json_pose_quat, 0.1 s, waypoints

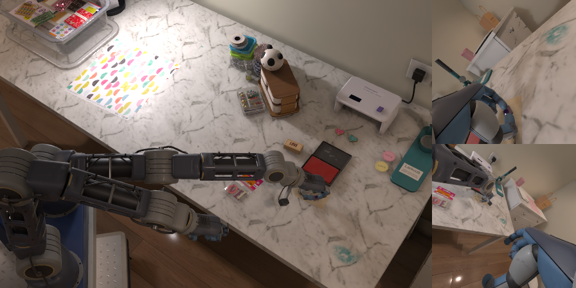R 660 -185 214, 0 0 -100, 100 0 0, 43, tips 13 1 99, 13 77 100, 5 37 63, -9 34 56. L 1003 -4 10, 17 -2 -99, -98 10 -17, 6, tips 15 -25 91, 15 -50 92, 5 -38 54, -8 -35 48. Camera 661 -829 1465, 3 60 -80, 99 -13 -6
{"right": {"position": [0.660, -0.185, 0.214], "rotation": [0.001, -0.707, -0.707, 0.001], "gripper": 0.043, "thumb": [0.013, 0.001, 0.099], "index": [0.013, 0.077, 0.100], "middle": [0.005, 0.037, 0.063], "ring": [-0.009, 0.034, 0.056]}, "left": {"position": [1.003, -0.004, 0.010], "rotation": [0.058, -0.669, 0.739, -0.062], "gripper": 0.006, "thumb": [0.015, -0.025, 0.091], "index": [0.015, -0.050, 0.092], "middle": [0.005, -0.038, 0.054], "ring": [-0.008, -0.035, 0.048]}}

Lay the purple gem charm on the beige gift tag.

{"right": {"position": [0.660, -0.184, 0.214], "thumb": [0.012, 0.001, 0.100]}, "left": {"position": [1.004, -0.003, 0.002], "rotation": [0.058, -0.669, 0.738, -0.064], "gripper": 0.000, "thumb": [0.015, -0.030, 0.089], "index": [0.016, -0.045, 0.090]}}
